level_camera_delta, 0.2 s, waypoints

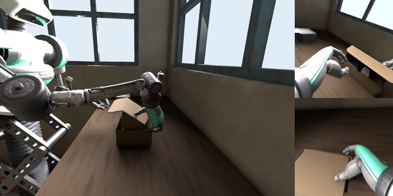R -2 258 581, -52 64 57, 76 65 -3, 87, tips 15 -4 125, 23 98 125, 7 98 125, -10 41 66, -21 39 60. L -220 238 715, 80 50 -33, -46 15 -87, 20, tips 15 -30 124, 24 -64 125, 6 -64 125, -10 -40 66, -21 -40 59. Base. Camera 360, 0 25 97, 100 -2 0

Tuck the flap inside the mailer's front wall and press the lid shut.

R501501500500501499498t497503499i500500500m500500500r500500499l500500500 L486464416500510520499t500500500i500499500m500501500l501501501 B500500500
